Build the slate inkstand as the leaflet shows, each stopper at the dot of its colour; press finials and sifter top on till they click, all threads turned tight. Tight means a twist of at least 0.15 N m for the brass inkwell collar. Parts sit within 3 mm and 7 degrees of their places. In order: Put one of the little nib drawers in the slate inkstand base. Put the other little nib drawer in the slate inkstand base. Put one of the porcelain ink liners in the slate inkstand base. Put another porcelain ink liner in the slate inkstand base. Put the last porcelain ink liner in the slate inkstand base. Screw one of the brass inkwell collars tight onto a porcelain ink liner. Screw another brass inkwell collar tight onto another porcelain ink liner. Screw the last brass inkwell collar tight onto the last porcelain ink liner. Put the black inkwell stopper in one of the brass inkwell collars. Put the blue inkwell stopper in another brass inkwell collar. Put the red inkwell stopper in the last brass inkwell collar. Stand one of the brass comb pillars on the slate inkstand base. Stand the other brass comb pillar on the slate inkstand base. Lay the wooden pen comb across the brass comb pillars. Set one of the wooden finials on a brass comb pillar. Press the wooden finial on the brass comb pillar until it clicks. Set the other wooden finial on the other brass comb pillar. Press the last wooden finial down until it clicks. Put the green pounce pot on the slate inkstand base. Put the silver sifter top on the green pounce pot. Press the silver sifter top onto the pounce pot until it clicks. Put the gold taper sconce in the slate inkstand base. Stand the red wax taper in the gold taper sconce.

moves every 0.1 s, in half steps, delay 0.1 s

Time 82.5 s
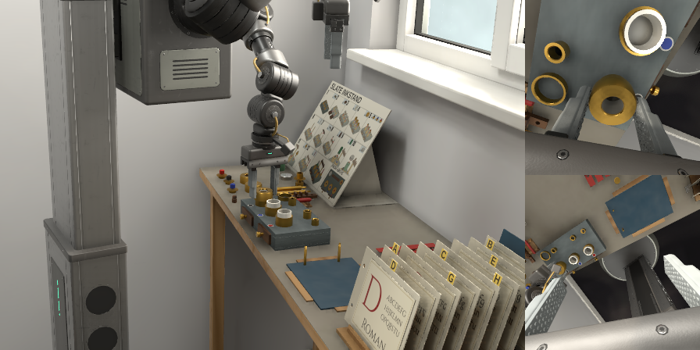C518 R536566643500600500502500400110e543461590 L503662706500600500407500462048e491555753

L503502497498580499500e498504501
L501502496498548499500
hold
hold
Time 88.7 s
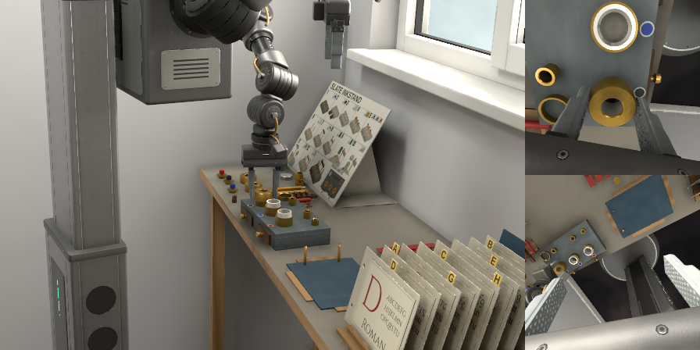C518 R536567643500600500502500400110e543461590 L503662705500600499400500494048e491556754

L499498502500528500500
hold
hold
L499498502502500501510
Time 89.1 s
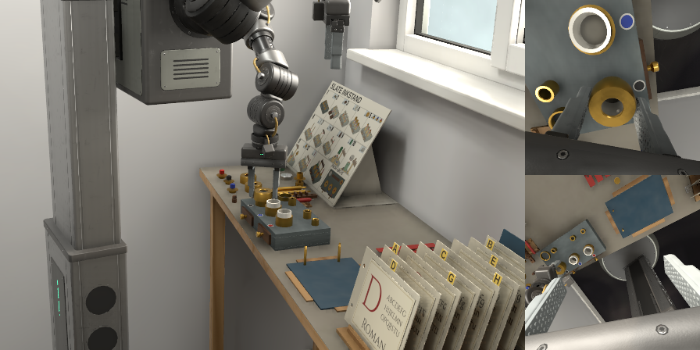C518 R536567643500600500502500400110e543461590 L503662705500600499401500514048e492554753

hold
hold
hold
L498500499500492500500
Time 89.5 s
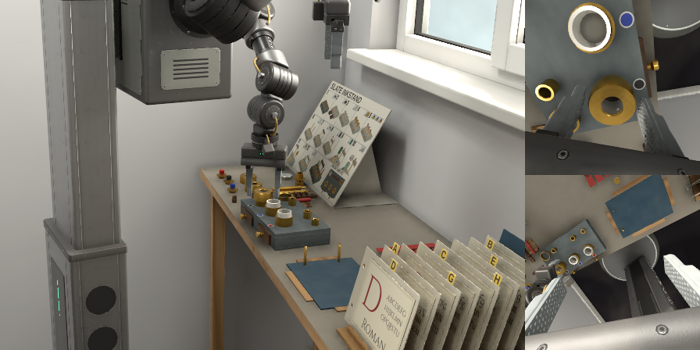C518 R536567643500600500502500400110e543461590 L503662706500600500401500514058e492554753

L498502499500454500500
L499502498500412500500
L500502500500386500500
L502500501501382498500
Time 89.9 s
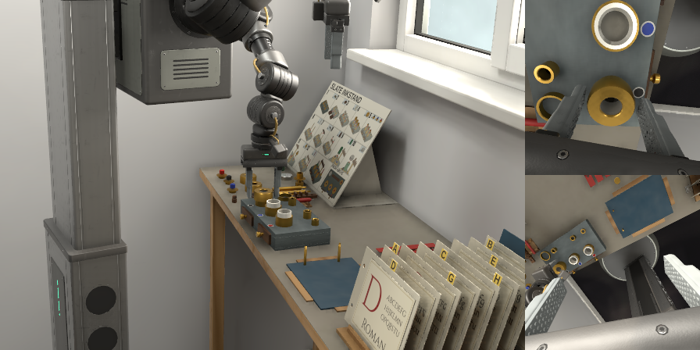C518 R536567643500600500502500400110e543461590 L503662705500600500404500473058e491556754

L500500500501382498500
L500500500500384500500
L500500500500384500500e488518507
L500500500500382500500
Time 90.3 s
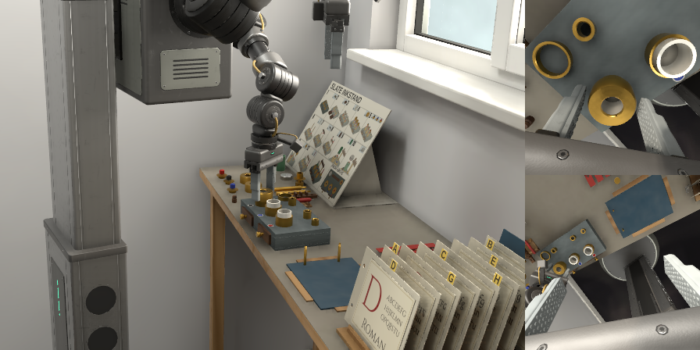C518 R536567643500600500502500400110e543461590 L503662706500600500455500411058e487561756

L500500500500382500500
L500500500500382500500
L500500500500384500500
L500500500500384500500e489516501
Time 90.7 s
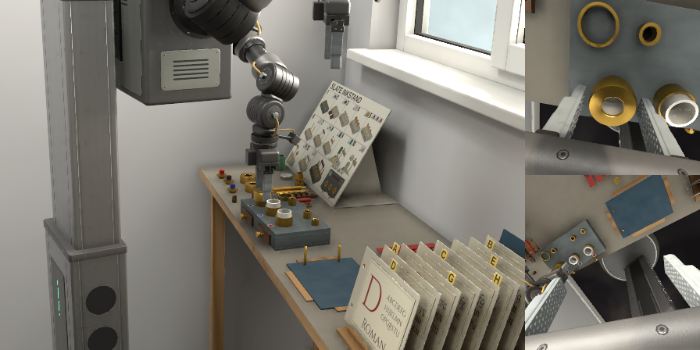C518 R536567643500600500502500400110e543461590 L503662706500600500536500407058e484566757

L500500500500382500500
L500500500500382500500
L498502499500382500500e501502498
L498500499502384501500
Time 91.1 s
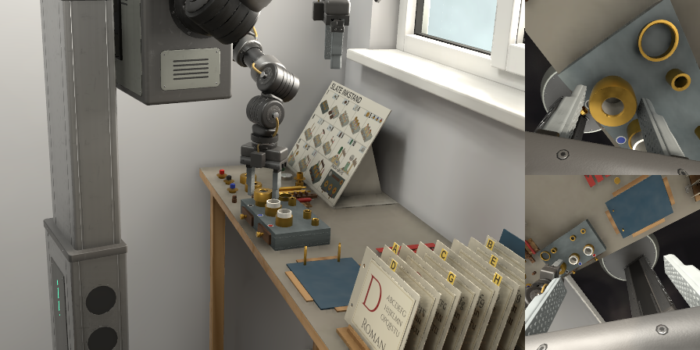C518 R536567643500600500502500400110e543461590 L503662706500600500593500464058e481569757

L501498498500384500500e501502498
L500500500500382500500e502496499
L499500502500384500500
L500500500500386500500e498504499
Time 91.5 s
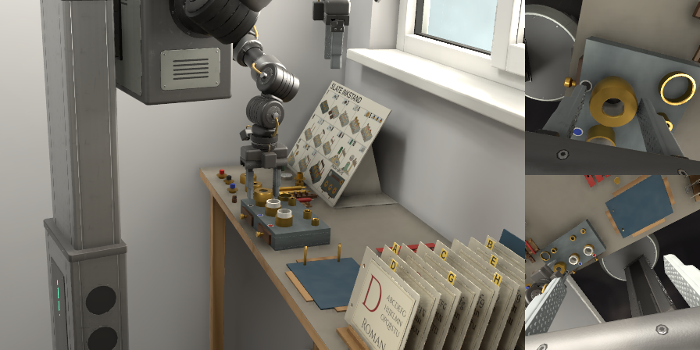C518 R536566643500600500502500400110e543461590 L503662706500600500590500544058e481569757

L498500499500402500500e502498501
L500500500500422500494e509488498
L500498500500456500500
L501498498500482500494
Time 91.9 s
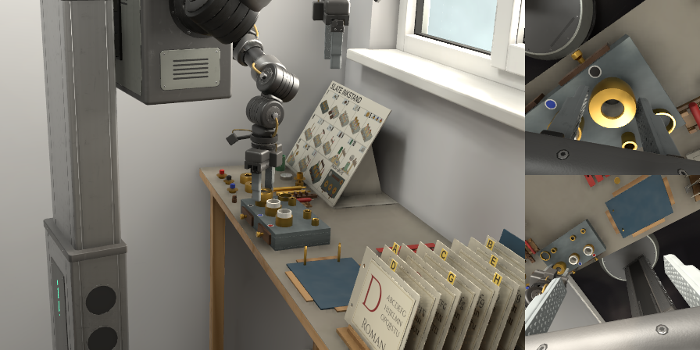C518 R536567643500600500502500400110e543461590 L503662706500600500546500589052e482568757

hold
L500500500500500500494
hold
L500500500500508500500
L500500500500546500500
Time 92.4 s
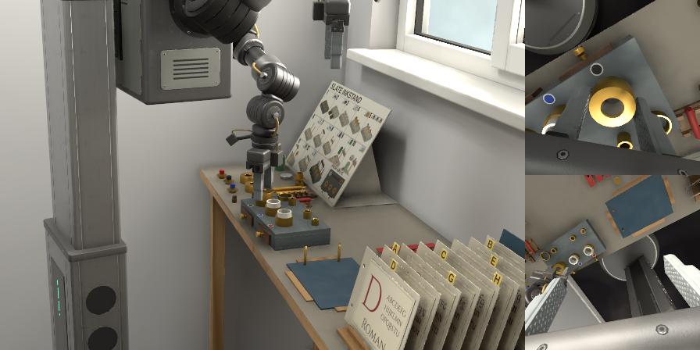C518 R536567643500600500502500400110e543461590 L503662706500600500543500590048e482568757

L500500500500590500500
L498500499500614500500e513480498
L498500499500616500500
L499500498500618500500
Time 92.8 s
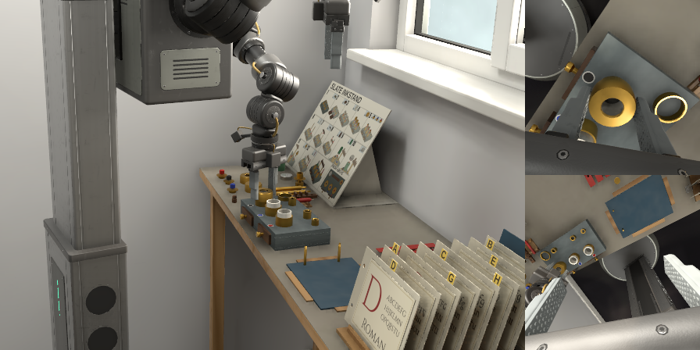C518 R536567643500600500502500400110e543461590 L503662706500600500582500558048e484566757

L499500498500616500500e516478494
L499500498500618500500
L498500499500616500500
L498500499500616500500
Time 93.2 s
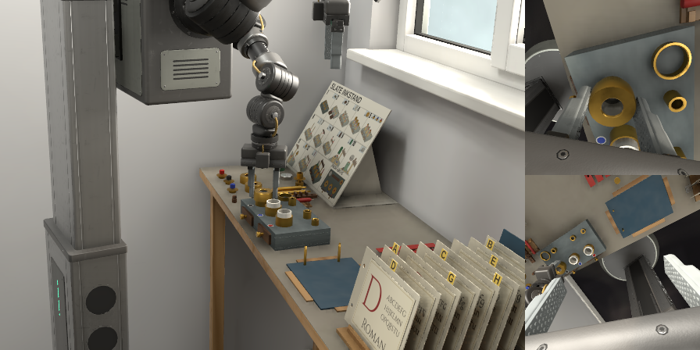C518 R536567643500600500502500400110e543461590 L503662706500600500598500478048e487561756

L498500499502616501500e517478491
L498500499502618501500
L498500499502618501500
L498500499502616501500e508492494
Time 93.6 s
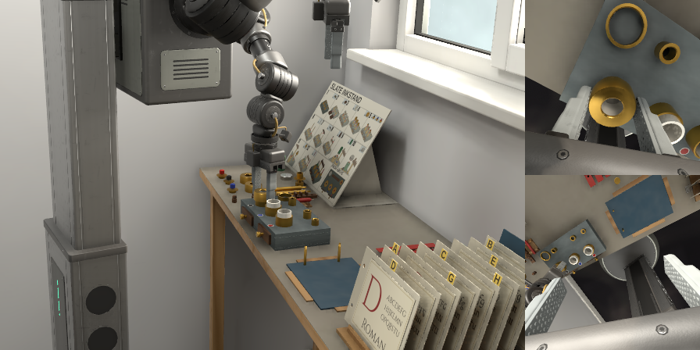C518 R536567643500600500502500400110e543461590 L503662706500600500550500413048e490557755

L498500499502616501500
L498500499502618501500e503500497
L498500499502616501500e500502500
L498500499502618501500
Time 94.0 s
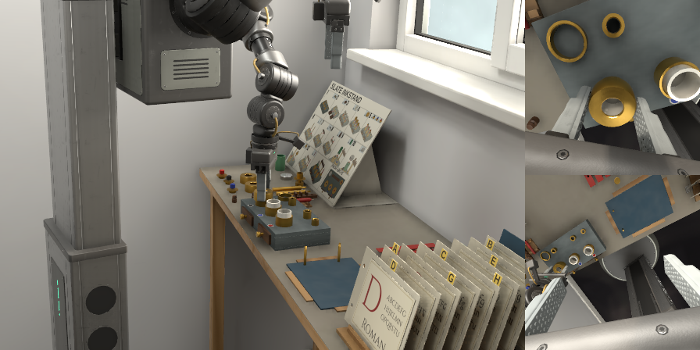C518 R536567643500600500502500400110e543461590 L503662706500600499470500405048e491556754

L498498499502618501500e500502500
L498498501500618500500
L498498501500614500500e500500500
L498498501500598500500e498504501
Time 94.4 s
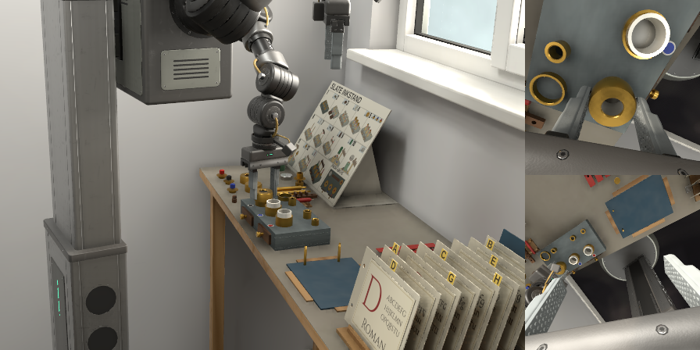C518 R536567643500600500502500400110e543461590 L503662705500600500409500458048e491556754

L498498499500582500504
L498500499500548500500
hold
hold
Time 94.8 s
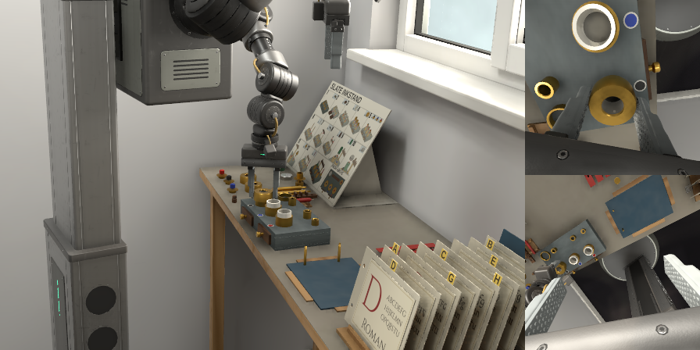C518 R536567643500600500502500400110e543461590 L503662706500600500401500511048e491556754

hold
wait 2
L499500498500504500510
hold
hold
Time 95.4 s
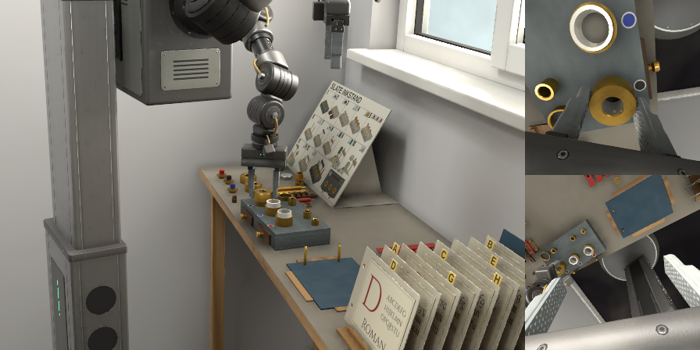C518 R536567643500600500502500400110e543461590 L503662706500600500401500512049e491556754

hold
L499490502
L499474502
L500462508500496500500
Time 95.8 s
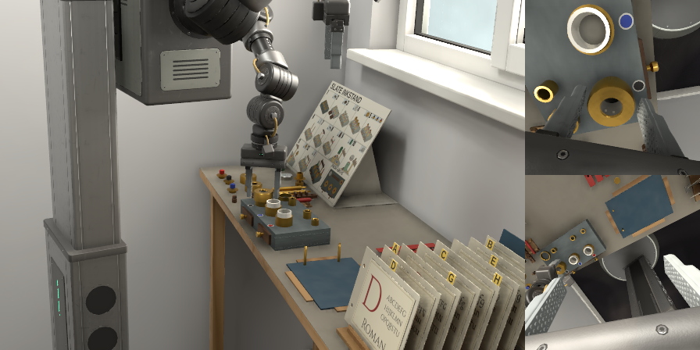C518 R536567643500600500502500400110e543461590 L502662705500600500401500513058e491556754

L498458522500490500500
L495466546500480500500
L491478572500470500500
L488490590500460500507
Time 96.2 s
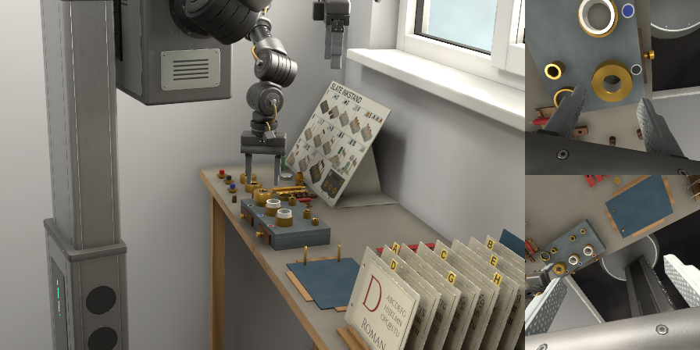C518 R536567643500600501502501400110e543461590 L502654710500600500400500506058e488549759

L486498596500454500500
L487502594500450500500
L487504592500448500500
L488506588500448500500e438492540
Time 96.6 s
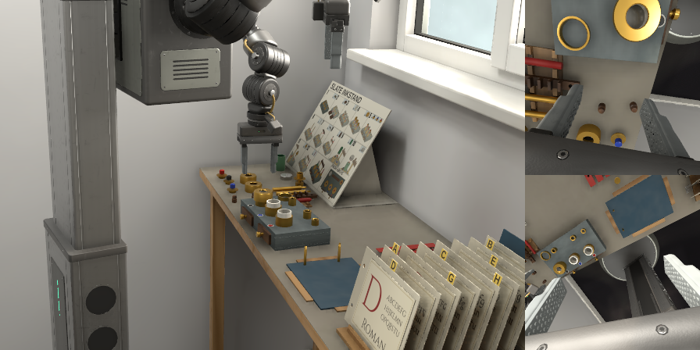C518 R536567644500600500502500400110e543461590 L499653729500600500403500475065e474547771

L489510586500448500500
L489512586500446500500
L488514588500446500500
L488514590500448500500
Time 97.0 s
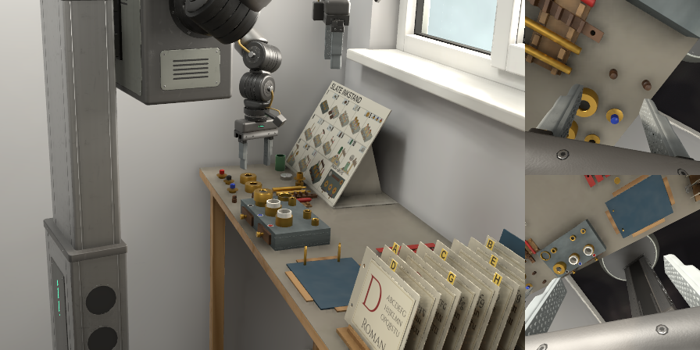C518 R536567643500600501502501400110e543461590 L497655747500600500419500441065e462546779

L488516590500450500500
L488518590502450501500
L488520588502454501500
L491522581501464498500
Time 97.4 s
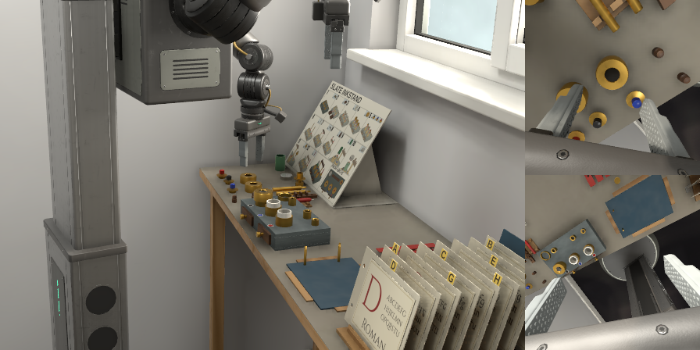C518 R536567643500600500502500400110e543461590 L494658766500600500446499416065e452548782

L492524571501472498500
L493526550500480500500
L496526528
L499520512502496501500
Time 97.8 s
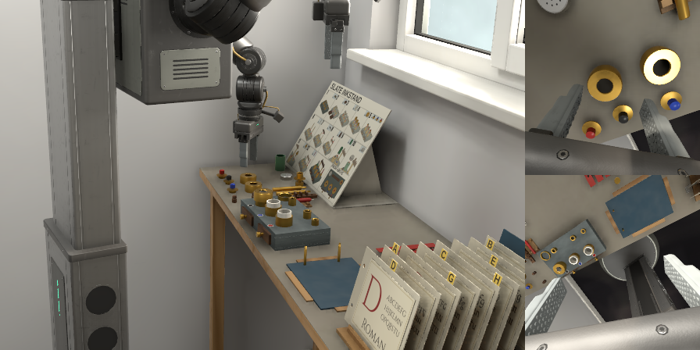C518 R536567643500600500502500400110e543461590 L493663780500600499466499406065e448551783

hold
hold
hold
hold
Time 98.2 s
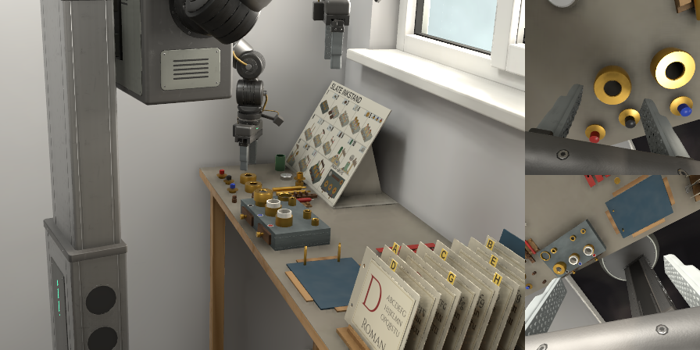C518 R536567643500600500502500400110e543461590 L492666782500600500468500405065e449553782

L500510500
L501522498
L501532498
L500536500
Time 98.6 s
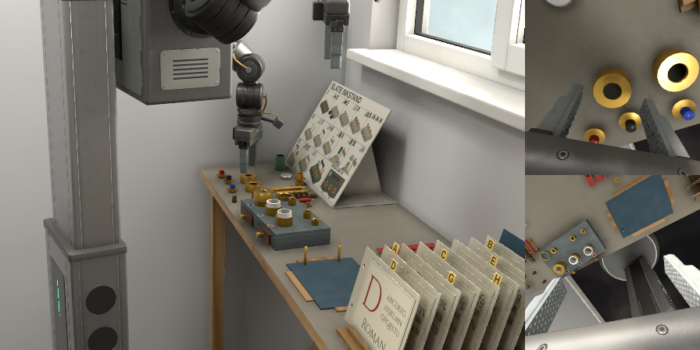C518 R536567643500600500502500400110e543461590 L492669782500600500467500405065e450554782

L500534500
L500528500
L500518500
L498510499
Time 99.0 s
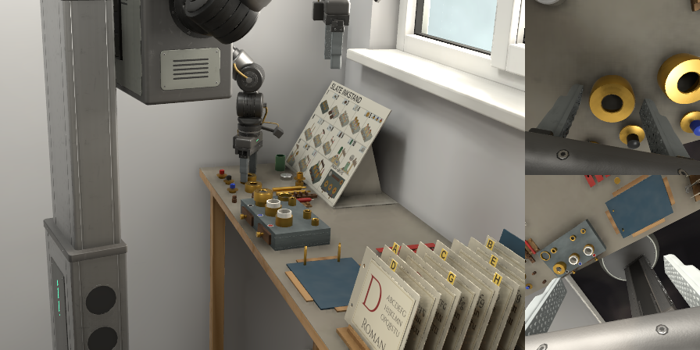C518 R536567643500600500502500400110e543461590 L493675782500600500467500405065e452559780

L501504498
hold
L500500500500498500494
hold
hold
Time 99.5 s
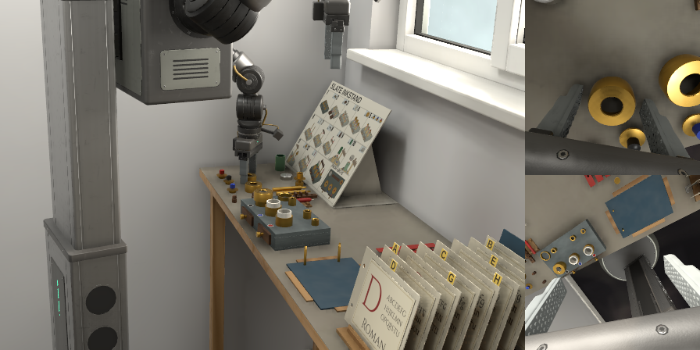C518 R536567643500600500502500400110e543461590 L493676782500600500468500405065e452560779

L500500500
L500500500500500500494
hold
L500500500500500500494
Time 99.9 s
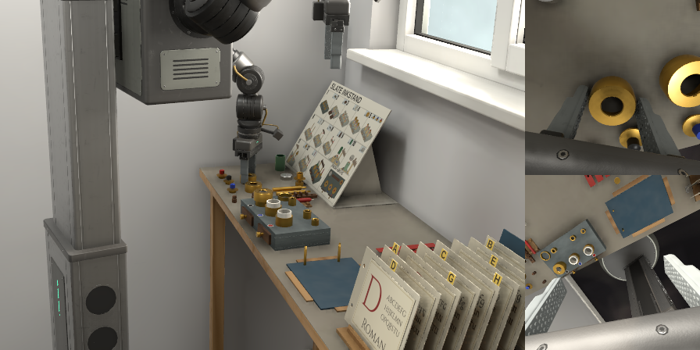C518 R536567643500600500502500400110e543461590 L492676782500600500468500405053e452560779

hold
L500500500500500500494
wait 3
L501484498500498500500e496482505
L500466494500492500500e495472511
